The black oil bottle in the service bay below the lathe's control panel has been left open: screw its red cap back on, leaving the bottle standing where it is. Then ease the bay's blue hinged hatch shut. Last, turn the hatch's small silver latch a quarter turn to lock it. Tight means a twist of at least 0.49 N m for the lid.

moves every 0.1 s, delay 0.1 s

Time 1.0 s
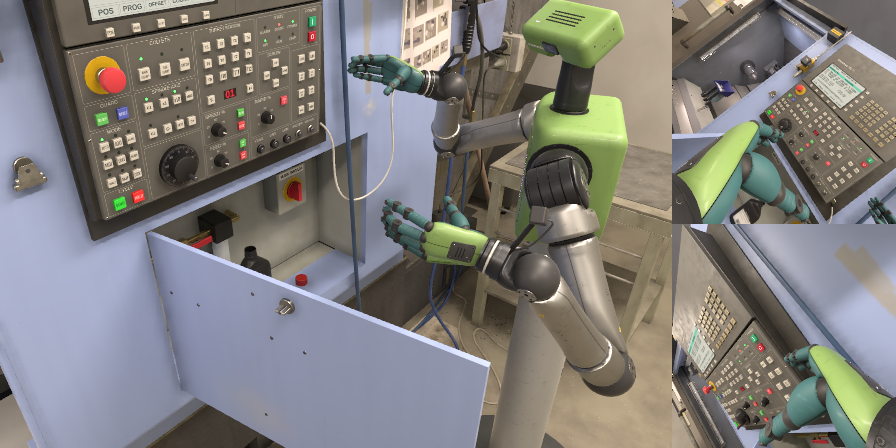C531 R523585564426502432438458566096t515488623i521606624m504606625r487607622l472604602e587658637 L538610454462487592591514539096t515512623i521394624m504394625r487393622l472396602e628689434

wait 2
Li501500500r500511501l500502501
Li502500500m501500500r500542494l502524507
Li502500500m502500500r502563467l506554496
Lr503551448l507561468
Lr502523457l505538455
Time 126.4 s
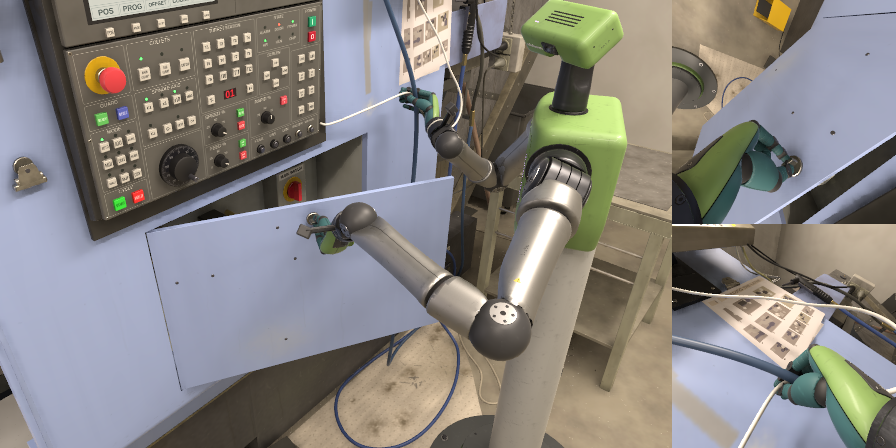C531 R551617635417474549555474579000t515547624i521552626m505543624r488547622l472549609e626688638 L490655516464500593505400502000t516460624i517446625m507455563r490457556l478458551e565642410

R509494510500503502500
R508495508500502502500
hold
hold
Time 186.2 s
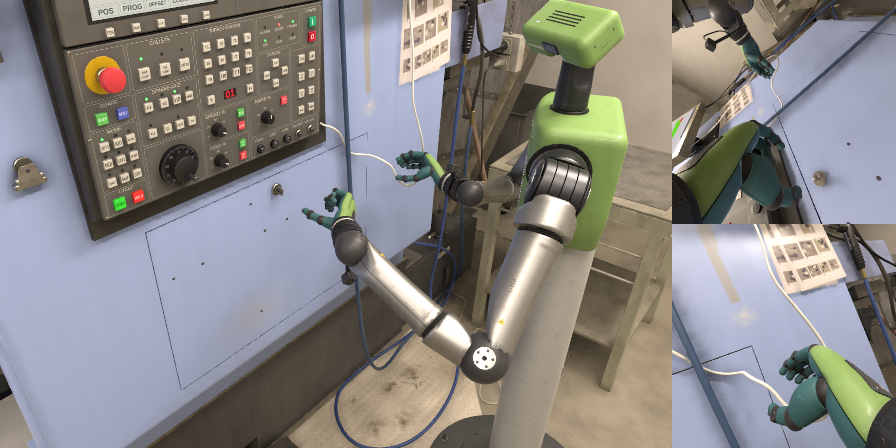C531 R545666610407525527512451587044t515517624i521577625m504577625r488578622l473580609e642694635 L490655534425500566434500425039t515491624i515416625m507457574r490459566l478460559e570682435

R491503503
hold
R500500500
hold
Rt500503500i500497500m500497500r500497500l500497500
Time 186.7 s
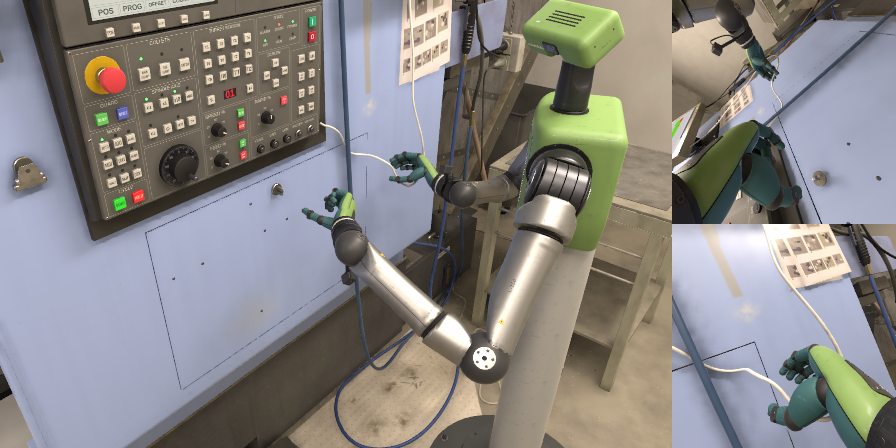C531 R543667611407526527511451587044t515517624i521577625m504577625r488578622l473580609e640694635 L490655534425500566434500425039t515491624i515416625m507457574r490459566l478460559e570682435

Rt500505500i500495500m500495500r500495500l500495500
Ri500495500m500495500r500495500l500495500
Rt500504500i500495500m500495500r500495500l500495500
Rt500503500i500495500m500495500r500495500l500495500
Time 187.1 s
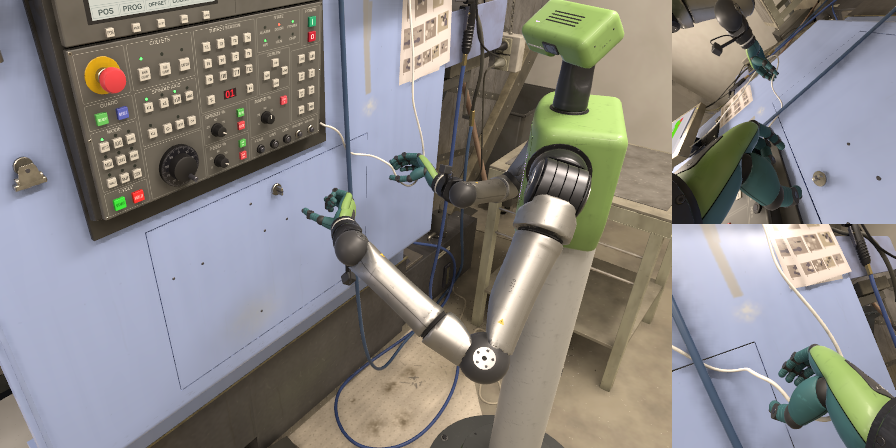C531 R543667611407526527511451587034t515522624i521571625m504571625r488572622l473574609e640694635 L490655534425500566434500425039t515491624i515416625m507457574r490459566l478460559e570682435

Rt500503500i500495500m500495500r500495500l500495500
Rt500504500i500495500m500495500r500495500l500495500
Ri500495500m500495500r500495500l500495500
Rt499504500i500495500m500495500r500495500l500495500
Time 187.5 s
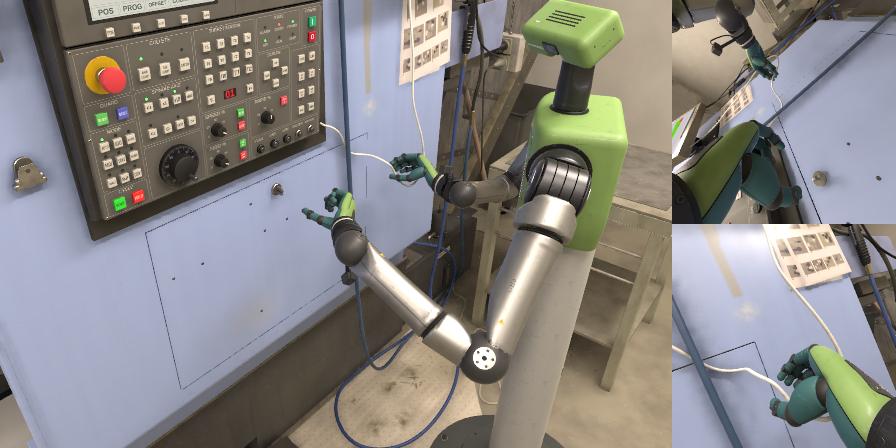C531 R543667611407526527511451587024t516526624i521565625m504565625r488566622l472567609e640694635 L490655534425500566434500425039t515491624i515416625m507457574r490459566l478460559e570682435

Rt499504500i500495500m500495500r500495500l500495500
Rt500504500i500495500m500495500r500495500l500495500
Rt500504500i500495500m500495500r500495500l500495500
Rt500504500i500495500m500495500r500495500l500495500
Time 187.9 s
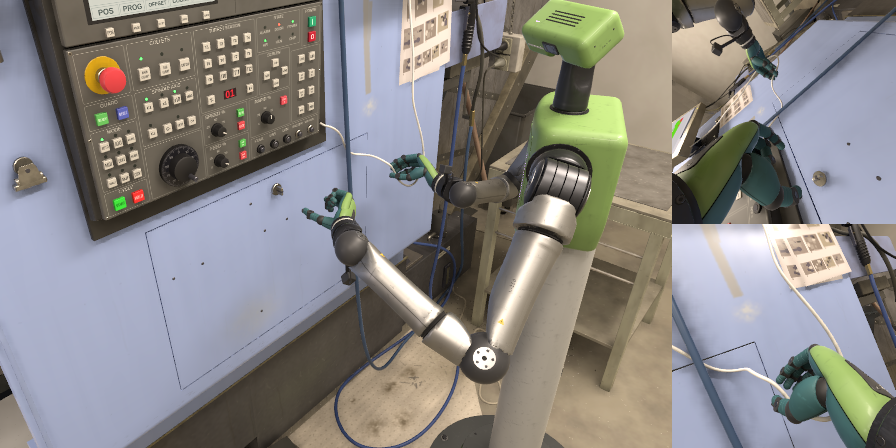C531 R543667611407526527511451587013t515530624i521559626m504558626r488559622l472561609e640694635 L490655534425500566434500425039t515491624i515416625m507457574r490459566l478460559e570682435

Rt500505500i500494500m500495500r500495500l500495500
Rt500505500i500494500m500495500r500495500l500495500
Rt500505500i500495500m500495500r500495500l500495500
Rt500505500i500493499m500495500r500495500l500495500
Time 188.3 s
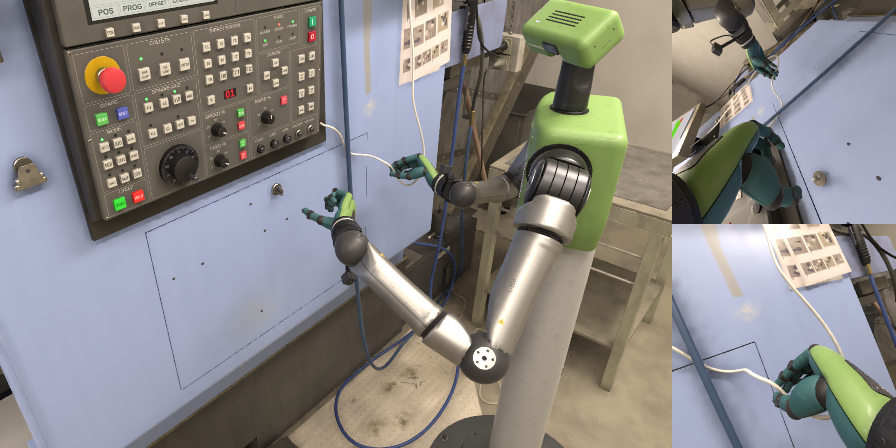C531 R543667611407526527511451587003t515534625i521554626m504552626r488553622l472555609e640694635 L490655534425500566434500425039t515491624i515416625m507457574r490459566l478460559e570682435

Rt500507500i500493498m500494500r500494500l500495500
Rt500508499l500496500
Rt501509497i500494498m500497498
Rt501513496i499493497m500496497
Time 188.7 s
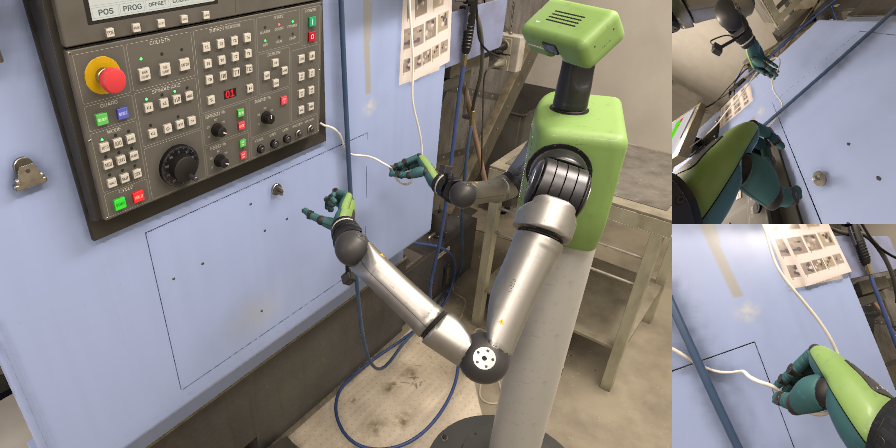C531 R543667611407526527511452587001t515534626i522551626m504550627r488548622l472550609e640694635 L490655534425500566434500425039t515491624i515416625m507457574r490459566l478460559e570682435

hold
Rt501512497
hold
hold
